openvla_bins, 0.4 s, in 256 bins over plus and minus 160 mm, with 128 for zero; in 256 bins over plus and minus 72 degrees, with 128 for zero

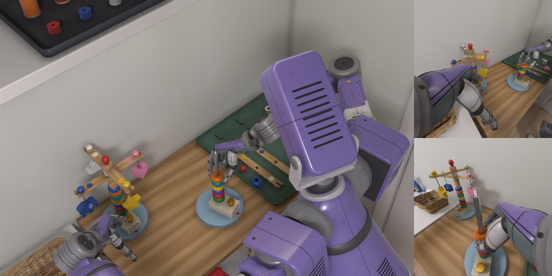R 32 115 1514, -29 92 25, -82 -37 43, 20, tips 15 22 124, 15 69 125, 6 45 63, -10 43 56. L -204 255 1262, 52 45 73, 35 66 -66, 96, tips 15 12 123, 21 -106 124, 4 -106 125, -13 -107 122. Base. Camera 1344, -6 -69 -72

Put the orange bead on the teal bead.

128 128 129 128 128 128 17 127 119 130 127 136 130 128 128 128 128 128 128 128 128 128 128 128 128 255 128 128 128 128 128 128 128 128 128 128 128 128 128 128 128
